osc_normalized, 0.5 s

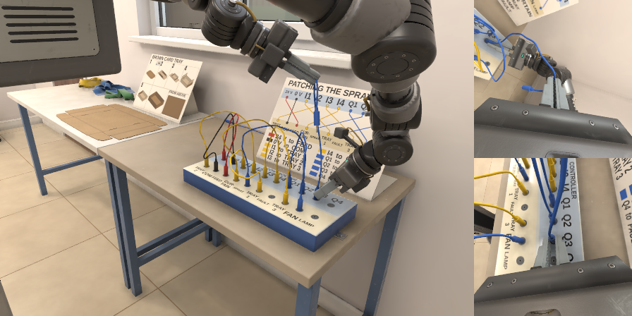R 571 -252 808, -11 63 -77, 98 17 0, 11. L 510 -231 1092, 57 -65 -50, 25 -44 86, 2. Base. Camera -83 -601 1208, 65 64 -40, 70 -71 1

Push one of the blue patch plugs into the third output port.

[0.000, 0.000, 0.000, 0.000, 0.000, 0.000, 1.00, 0.005, -0.002, -0.010, 0.000, 0.000, 0.000, 0.99, 0.000, 0.000, 0.000]
